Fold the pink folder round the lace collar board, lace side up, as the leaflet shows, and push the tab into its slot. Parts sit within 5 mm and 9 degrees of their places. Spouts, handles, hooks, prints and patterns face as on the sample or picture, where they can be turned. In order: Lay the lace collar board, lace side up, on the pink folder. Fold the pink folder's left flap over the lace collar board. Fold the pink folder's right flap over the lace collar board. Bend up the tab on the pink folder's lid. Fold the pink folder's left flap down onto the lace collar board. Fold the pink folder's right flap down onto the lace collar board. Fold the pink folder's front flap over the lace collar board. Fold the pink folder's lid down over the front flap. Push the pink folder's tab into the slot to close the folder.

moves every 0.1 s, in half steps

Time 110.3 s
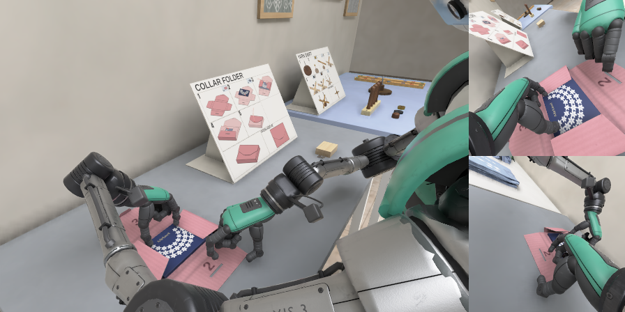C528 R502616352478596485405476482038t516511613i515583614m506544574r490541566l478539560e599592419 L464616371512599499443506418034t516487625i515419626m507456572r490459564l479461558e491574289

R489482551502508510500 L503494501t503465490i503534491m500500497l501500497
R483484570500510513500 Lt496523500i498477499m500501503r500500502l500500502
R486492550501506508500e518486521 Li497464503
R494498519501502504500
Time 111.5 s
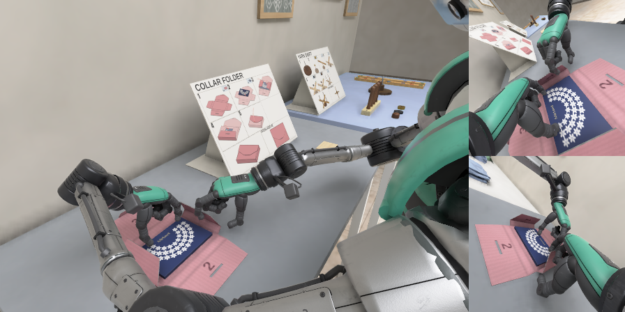C528 R491613376460591490409459489038t516511613i515583614m506544574r490541566l478539560e606587426 L464615372516599505444513418047t515496623i515411624m507456574r491460566l479461560e491575287

R469502520505498507500 L500506500505500496500t498500500
R475502496506496504500
R478502480508496504500
R481500477510496503500 Lt498499500
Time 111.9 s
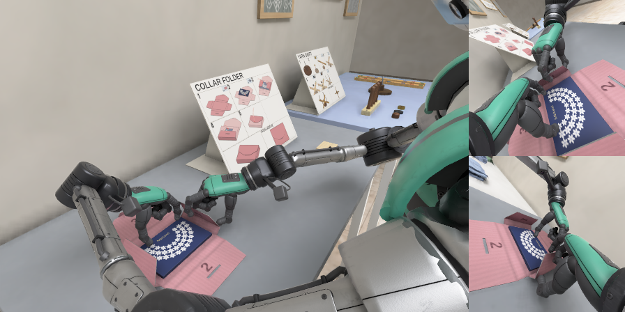C528 R485613377457590492411456485038t515510613i515583614m506544574r490541566l478539560e602587425 L464615372517598507444516419047t513496623i515411624m507456574r491460566l479461560e491575287

R485498478510496503500 L502508499501500497500
R490490484511494502500t500501500
R492486484513492502500
R484486474516490503500 Lt502500500
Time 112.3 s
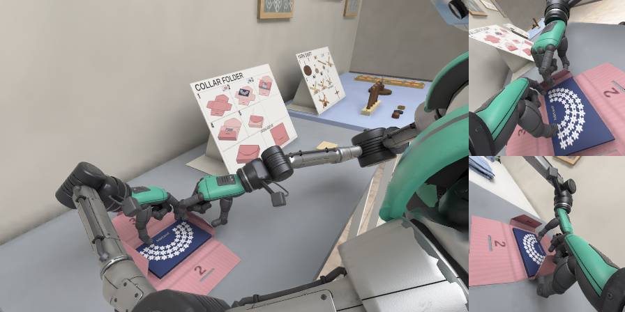C528 R483611373456590499413457477038t515511613i515583614m506544574r490541566l478539560e598587424 L464615372517598508444516419046t512495623i515411624m507456574r491460566l479461560e491575287

R476492462517490505500e462494488
R476502462515490505500 Lt503500500
R480512469512492504500 L502506499
R488520483
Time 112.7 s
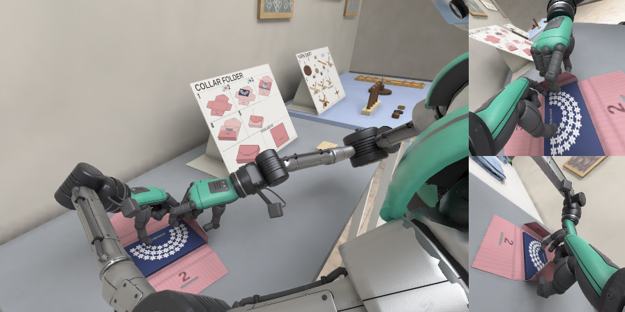C528 R479610366453588505416457466038t515510613i515583614m506544573r490541566l478539560e591586422 L464615371517598508444516419044t511494623i515414624m507456574r491460566l479461560e491575287

R494526494 Lt504501500i500496499
R497522499m501499501 Lt503501501
Rm501499501
Lt501501500i500497500
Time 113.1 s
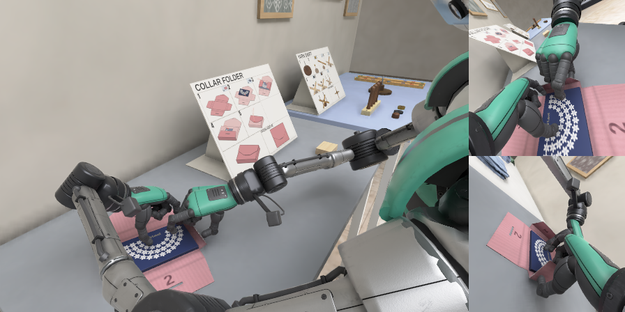C528 R478613366453588506416457466038t516510613i515583614m507543574r490541566l478539560e591587420 L464615372517598508444516419046t512495623i515411623m507456574r491460566l479461560e491575287

L502508499
Rt499502500 Lt500501500
hold
Lt500500501
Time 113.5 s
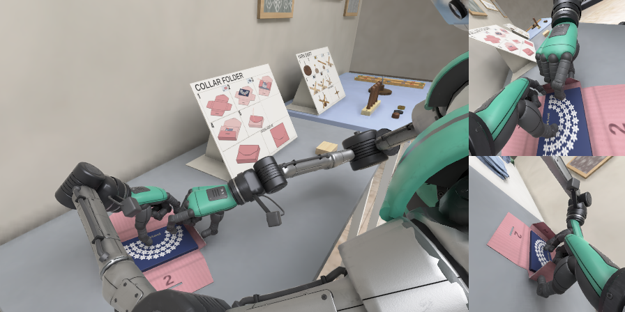C528 R478613366453588506416457466038t515510613i515583614m507543574r490541566l478539560e591587420 L464615372517598508444516419047t512496623i515410624m507456574r491460566l479461560e491575287

Rm499501501 Lt499499500
hold
Li501499500
Rm500500501
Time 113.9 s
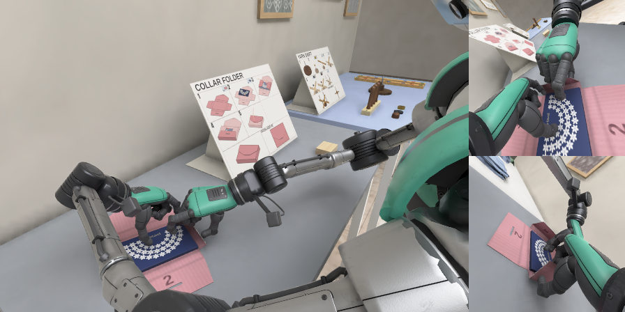C528 R478613366453588506416457466038t514511613i515583614m506544575r490541566l478539560e591587420 L464615372517598508444516419047t511495623i515409624m507456574r491460566l479461560e491575287

R499498503 Li501500501
R504486505 Li500501501
R513470508 Li500501500
R531456514t501500500m500500499 Li499501500
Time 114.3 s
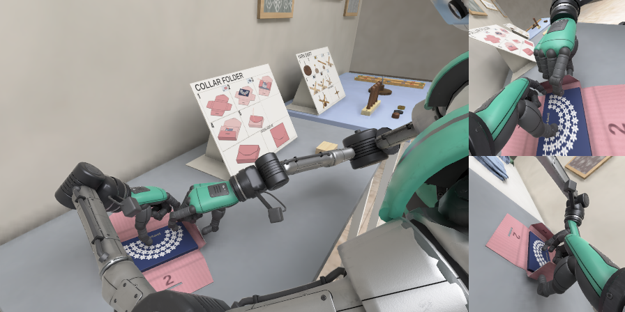C528 R480610366453588506416457466036t515512613i515583614m506544575r490541566l478539560e592586422 L464615372517598508444516419047t511495623i516410624m507456574r491460566l479461560e491575287

R547454525t501499500 L502502499t500499501
R562462535t500499500 L499486498499496498500
R565474538499500498500 L496474495500490500500i500501500
R550486539501502496500 L498474494500484500500t502501500
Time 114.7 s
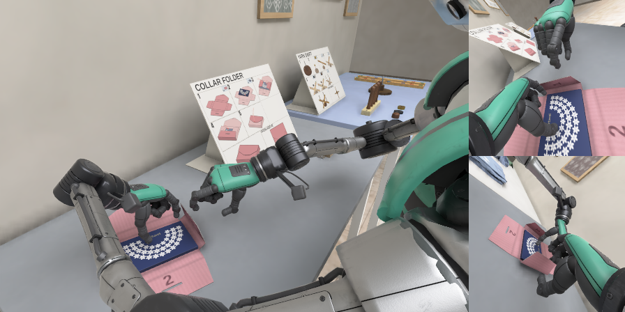C528 R491602373453588506416457466037t515511613i515583614m506544574r490541566l478539560e603582429 L464612371517598508447516417046t511494624i515410624m507456574r491460566l479461560e491575285

R536496536500504494500e536474528 L500486494498482501500t503501499
R528498537500504494500 L498490494498480501500t503501499
R524498538500504494500 L499492496499478503500
R521498541499506492500 L501494496497478503500t501501500
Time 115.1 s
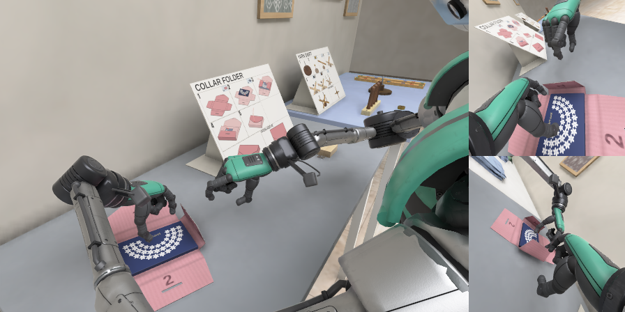C528 R498602381457590507414461469037t515511613i515583614m506544574r490541566l478539560e610577434 L463610370515599509460514409046t514495623i515411624m507456574r491460566l479461560e492576279

R520498544499508492500 L501496496497476503500
R519498546499508492500 L500498494498476501500
R518498544500506489500 L501500496498476501500
R516498545500506489500 L501500496497476503500
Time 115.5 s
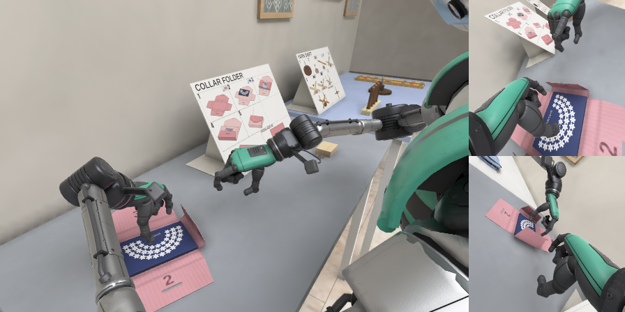C528 R503601391463593508410466474037t515511613i515583614m506544574r490541566l478539560e615573438 L463610369512599509476511403047t515496623i515411624m507456574r491460566l479461560e493577273

R516498545499506492500 L501498497497476503500
R517498547499508492500 L501498496499476503500
R516498545499508492500 L501498496499476503500
R515500541499506492500 L501500496496476501500
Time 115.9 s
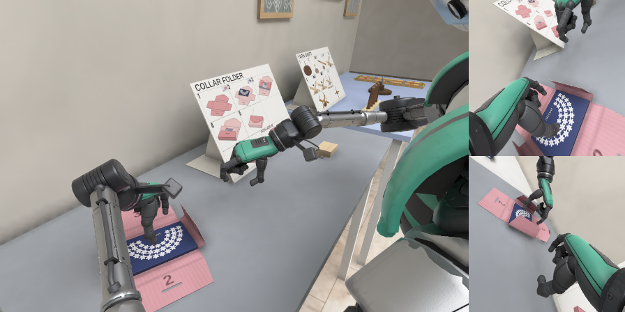C528 R506601401469595510406472479037t515511613i515583614m506544574r490541566l478539560e620568440 L463609368508599509494509401047t515496623i515411624m507456574r491460566l479461560e494577268

R514500539499506492500 L501500496496476501500
R514498539499506492500 L501498496497476503500
R515498535500504494500 L501498496497476503500
R511498526501504496500 L501498496499476503500e501494485
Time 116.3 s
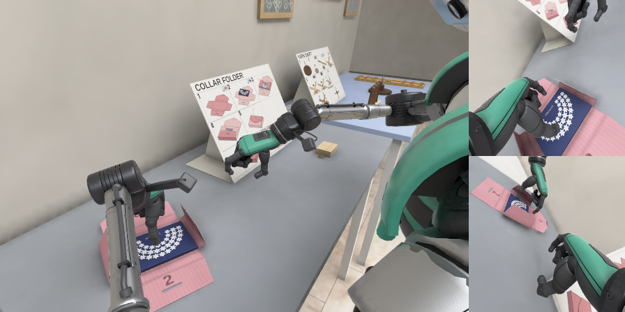C528 R510601409475596510404477482037t515511613i515583614m506544574r490541566l478539560e624565441 L463609367505600507512507401047t515496623i515411624m507456574r491460566l479461560e495577265

R506500517501504496500 L501500496499476503500
R505500515 L501500496497476503500
R505500513499502498500 L499498496496476501500
L499498496496476501500
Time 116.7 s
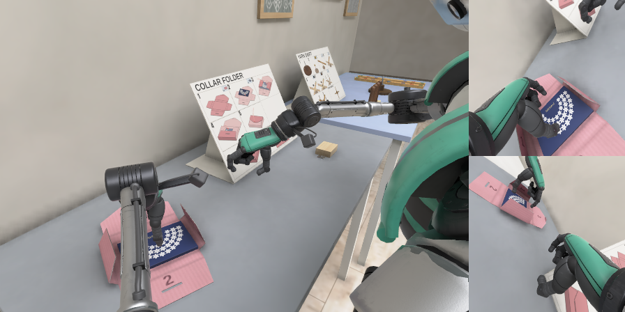C528 R511601413477597511403479485037t515511613i515583614m506544574r490541566l478539560e625563442 L463609367502600506530505405047t515496623i515411624m507456574r491460566l479461560e495576262

L501498497497476503500
L501498496497476503500
L501498496499476503500
L499500498499478503500
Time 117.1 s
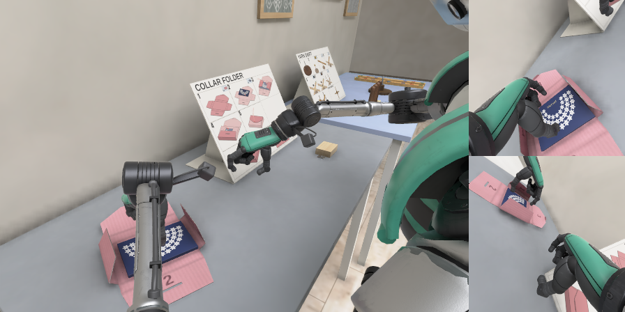C528 R511601413478597511403479485037t515511613i515583614m506544574r490541566l478539560e625563442 L462609366499600504546504411047t515496623i515411624m507456574r491460566l479461560e496577262

L501500497498482501500
L501500497498490501500
hold
hold
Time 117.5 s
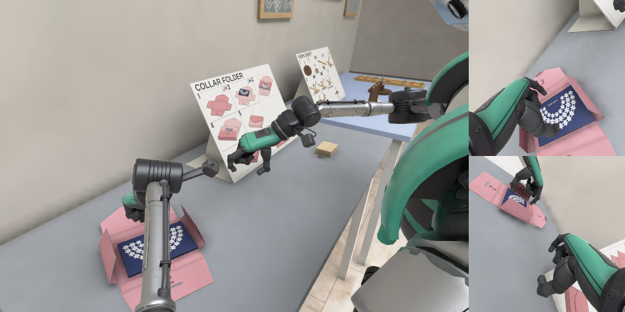C528 R511601413478597511403479485037t515511613i515583614m506544574r490541566l478539560e625563442 L462609365498600503553503416047t515496623i515411624m507456574r491460566l479461560e496577262

hold
R500498500
Li500499499
L500498500t499508500i501490498m499498509r499500503
Lt500522497i503475493m498482529r498495523l501503509
Lt500533489i505470489m497442539r496466546l498487536
Lt500531484i505473487m498420523r497424539l493447543
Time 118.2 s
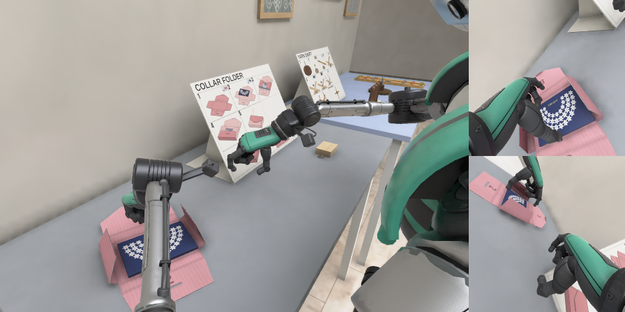C528 R511601413478597511403479485037t515511613i515583614m506544574r490541566l478539560e625563442 L462609365498600503553503416088t515517620i518389618m504438605r489454591l479463573e496577262

Lt499519487i503481489m500436505r499417514l490418517
Lt501508493l492428488
Lt501503497i501496497m500488495r501478491
Lr500493496l500489488
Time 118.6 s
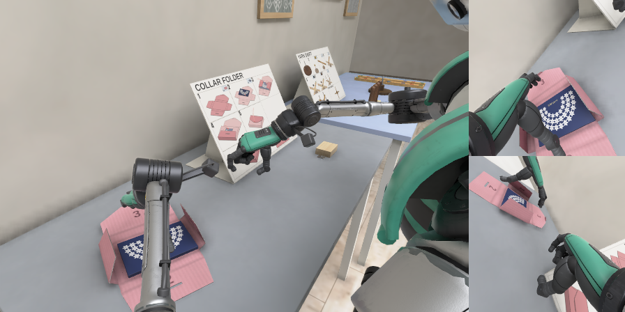C528 R511601413478597511403479485037t515511613i515583614m506544574r490541566l478539560e625563442 L462609365498600503553503416096t515536607i521370607m504374610r488372606l469379588e496577262

L500506500t500496504i500506505m500502504r500503504l503507507
L501520502t500490508i500511509m500510509r500510508l503508508
L501534504t500488509i500512510m500512510r500511509l502507508
L501538502t500489507i500512509m500513509r500512509l501508506
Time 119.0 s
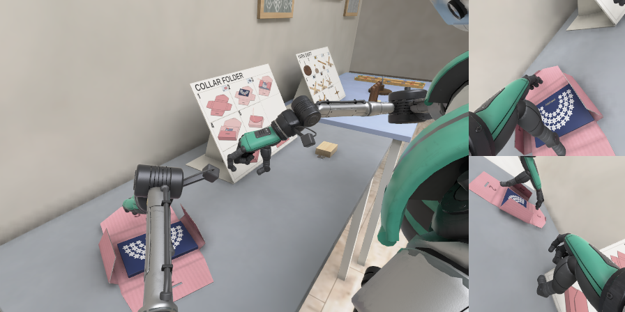C528 R511601413478597511403479485037t515511613i515583614m506544574r490541566l478539560e625563442 L463613366498600503553503415096t515528614i521380615m504379617r488379613l472385594e497579263

L500534500i500513508m500512508r500511508l500510508
L502526499t500496502i500514507m500513506r500512507l500510508
L502518499t500497502i500514505m500513503r500513504l500510507
L500510500t500495503i500511503m500512501r500513501l500510506
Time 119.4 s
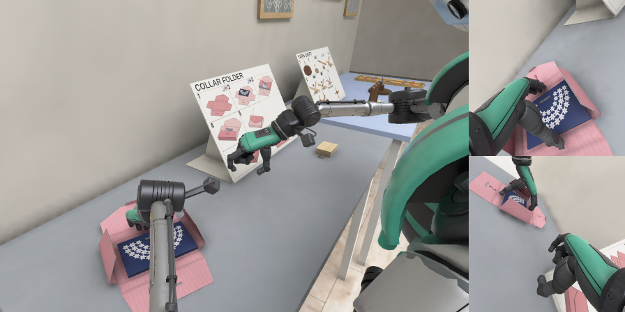C528 R511601413478597511403479485037t515511613i515583614m506544574r490541566l478539560e625563442 L463619366498600503553503416096t515520619i521396624m504395625r488394621l472396603e498580262

Lt500493504i500508501m500511500r500512500l500509505
Lt500492504i500506500m500506500r500505500l500503502
Lt500488504i500505500m500505501r500505500l501504502
Lt500496501i500501500m500501500r500505500l500503501
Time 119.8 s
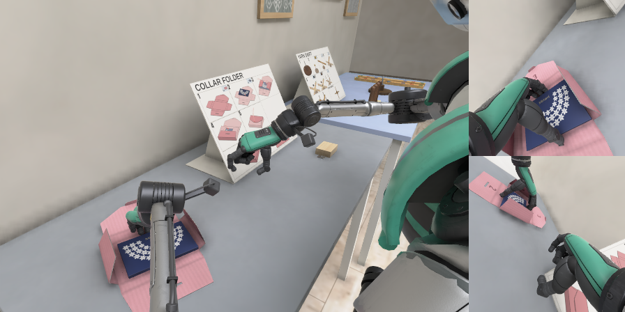C528 R511601413478597511403479485037t515511613i515583614m506544574r490541566l478539560e625563442 L463619366498600503553503416096t515516622i521404625m504404625r488404621l472404607e498580262

Lt500492502i500503501m500503500
L500500500500500500500t500491502r500501500
Lt499490503i500504501m500503500r500501500
hold
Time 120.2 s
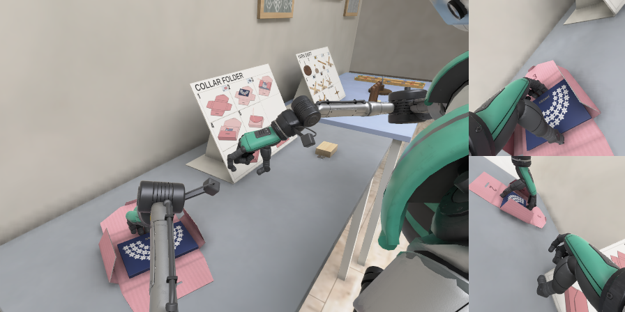C528 R511601413478597511403479485037t515511613i515583614m506544574r490541566l478539560e625563442 L463619366498600503553503415096t516515622i521403625m504403625r487405621l472408608e498580262

Li500505501m500505501
Lm500504500
L500496500
L498494501
L491494499
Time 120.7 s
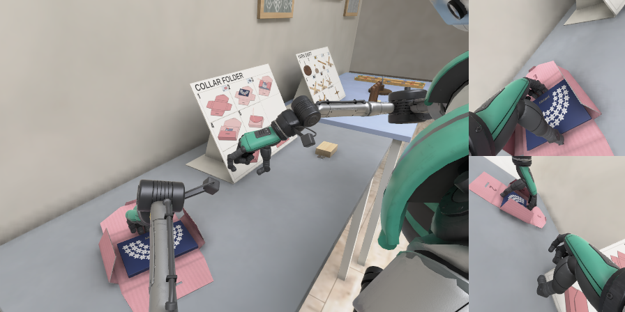C528 R511601413478597511403479485037t515511613i515583614m506544574r490541566l478539560e625563442 L462618366498600503553503415096t515515622i521404626m504404625r488405621l472408608e498580262

L485496499500498500500
L485498499
L490502502
L496504499
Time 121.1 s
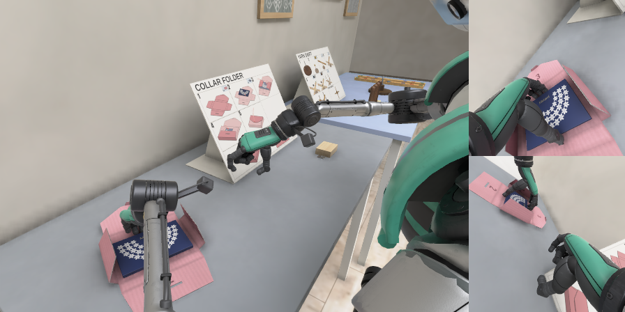C528 R511601413478597511403479485037t515511613i515583614m506544574r490541566l478539560e625563442 L460619366498600503554503416096t515515622i521404626m504404625r488405621l472408608e498580263

L500504500
L500502500
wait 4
Lt499495501i500502500m500502500
Lt500499500i500501500m500501500r500501500
Lt500501500i500499500m500499500r500499500l500499500
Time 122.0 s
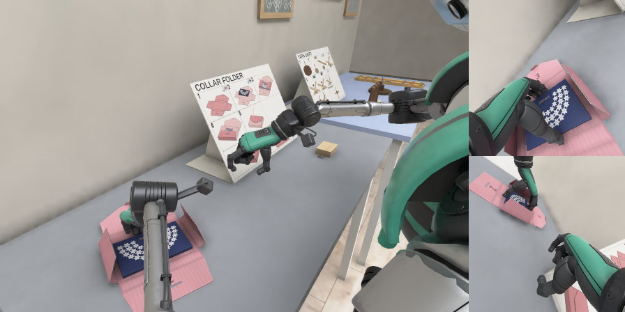C528 R511601413478597511403479485037t515511613i515583614m506544574r490541566l478539560e625563442 L460619366498600503554503416096t515515622i521403625m504403625r488405621l472408608e498580263

Lt500502499i500499500m500498500r500498500l500498500
Lt500502499i500498500r500497500l500498499
Lt500503498i500497500m500497500r500497500l500498499
Lt500506496i500490497m500490499r500490500l500492496
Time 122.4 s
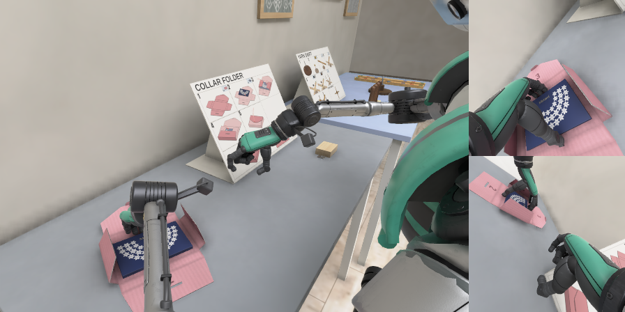C528 R511601413478597511403479485037t515511613i515583614m506544574r490541566l478539560e625563442 L460619366498600503554503416096t516518620i521401625m504401625r487402621l472408608e498580263

Li500488496m500486497r500486497l500490496
Lt500501499i500490496m500489497r500487497l499485491
Lt500498501l500489494
Lt500496502l500492495
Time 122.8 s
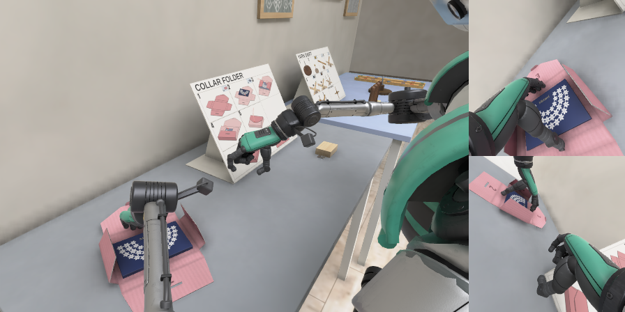C528 R511601413478597511403479485037t515511613i515583614m506544574r490541566l478539560e625563442 L460619366498600503554503416096t516522618i521389621m504388622r487388618l472394600e498580263

Lt499496502
Lt500498501
Lt501499500
Lt501500500
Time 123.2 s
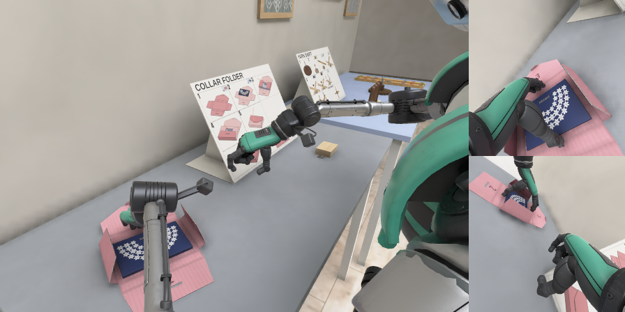C528 R511601413478597511403479485037t515511613i515583614m506544574r490541566l478539560e625563442 L460619366498600503554503416096t515518620i521389621m504388622r487387618l472390599e498580263

Lt499500500
Lt499500500
hold
L501500497
L504500494497502499500
L505500492
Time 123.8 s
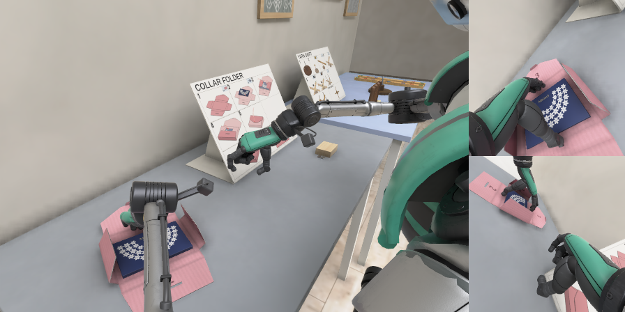C528 R511601413478597511403479485037t515511613i515583614m506544574r490541566l478539560e625563442 L460619365499600502553502415096t515518620i521389621m504388622r487387618l472390599e498580263

L504502492497500499500
L502506495
L502508499
hold
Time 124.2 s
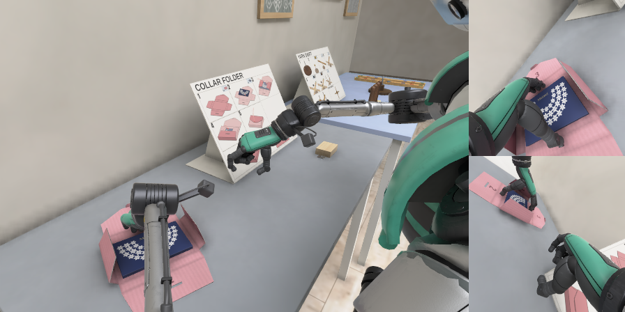C528 R511601413477597511403479485037t515511613i515583614m506544574r490541566l478539560e625563442 L460620364499600501554502416096t515518620i521389621m504387622r487387618l472390599e498580262

L502506499
hold
Lm501501501
hold
hold
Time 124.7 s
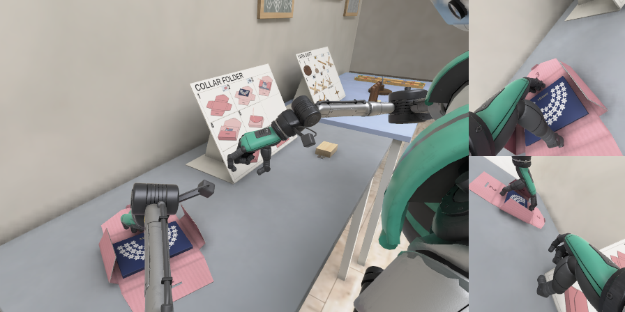C528 R511601413477597511403479485037t515511613i515583614m506544574r490541566l478539560e625563442 L460620364499600501554502416096t515518620i521389621m504387622r487387618l472390599e498580262

L505506502500498500500t501501500
L511506507499492498500m501502501
L520506514499486498500
L528506518500482500500
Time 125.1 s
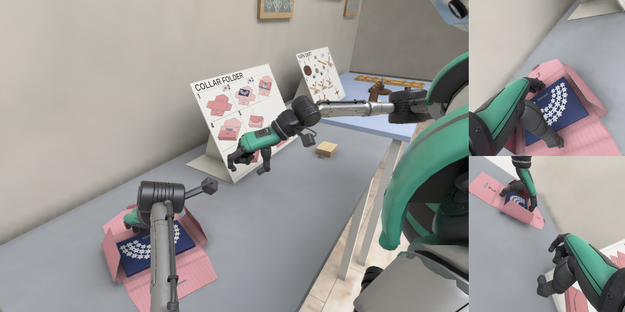C528 R511601413478597511403479485037t515511613i515583614m506544574r490541566l478539560e625563442 L462620366499600501558502419096t514519620i521389621m504388622r487387618l472390599e499581264

L532506523499478498500
L534506524499474498500m500501500
L536506523499474498500t502499500
L536506523499474498500e508518533
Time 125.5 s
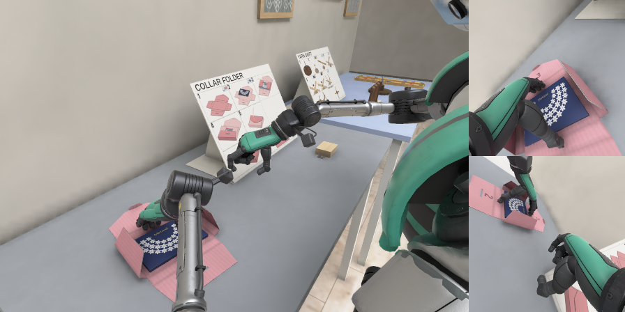C528 R511601413478597511403479485037t515511613i515583614m506544574r490541566l478539560e625563442 L469620370499600501572502430096t514519620i521389621m504388622r487387618l472390599e500586269

L535504526500474500500
L534504524500474500500t502499501
L532504523499476498500
L529504521499478498500
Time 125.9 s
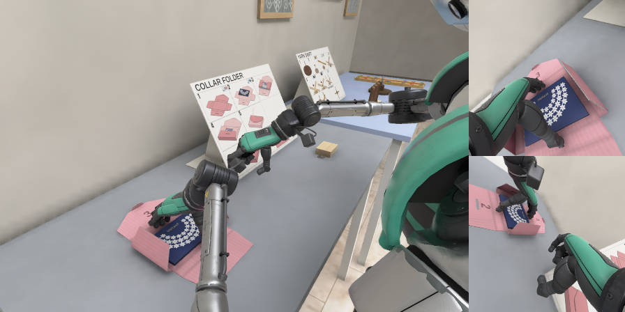C528 R511601413478597511403479485037t515511613i515583614m506544574r490541566l478539560e625563442 L476620375499600501583502444096t515518620i521389621m504388622r487387618l472390599e502589277

L523506517500482500500
L516504509500488500500m499501501
L508498504
L503490501
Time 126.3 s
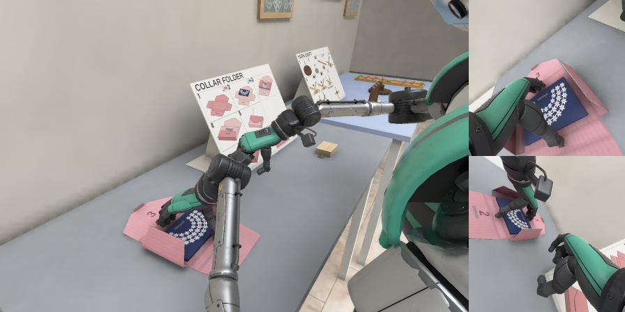C528 R511601413477597511403479485037t515511613i515583614m506544574r490541566l478539560e625563442 L479620378499600501588502452096t516518620i521389621m504388622r487387618l472390599e504591282

L501472502t501499500m500501500
L500454500t499500500
L502450499m500499500
L502458499m500499500
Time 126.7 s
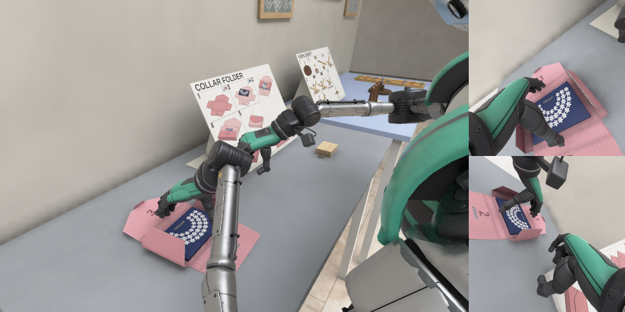C528 R511601413478597511403479485037t515511613i515583614m506544574r490541566l478539560e625563442 L480612378499600501588502452096t516518620i521389621m504389623r487387618l472390599e502590284

L500474500
hold
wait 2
Lm500501500
Lt500499501i498501501m500517500r500509502l500502501
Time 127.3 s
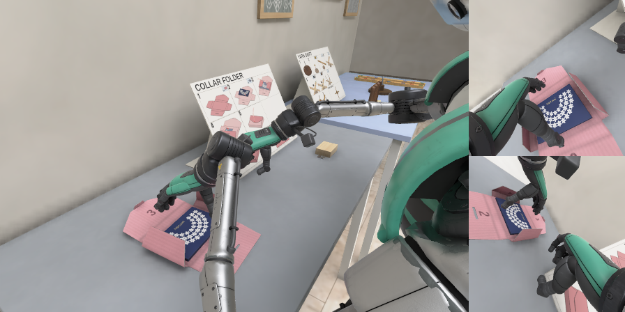C528 R511601413478597511403479485037t515511613i515583614m506544574r490541566l478539560e625563442 L479609378499600501588502452096t515518620i521389621m504388623r487387618l472390599e502589285

Lt500497502i496504502m501547489r500541499l501522508
Lt500495502i495505502m502560467r502567474l505555501
Lt500495502i496505502m502547454r502558453l507566473
Lr503530452l505545456
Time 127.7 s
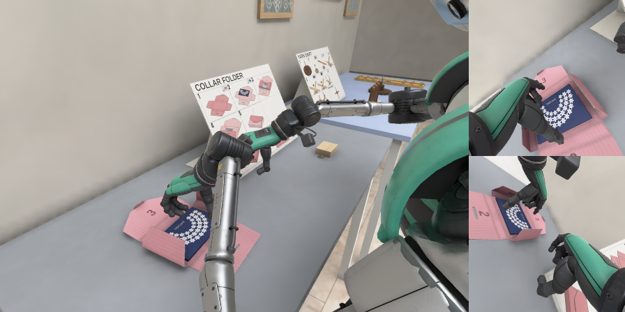C528 R511601413478597511403479485037t515511613i515583614m506544574r490541566l478539560e625563442 L479609378499600501588502452077t515514622i516393623m505450592r489453595l476445599e502589285

Ll503516461
Lm500502494l501501485
Lr500500497
L497498499500502500500t500494502i500505502r500500498l500500497
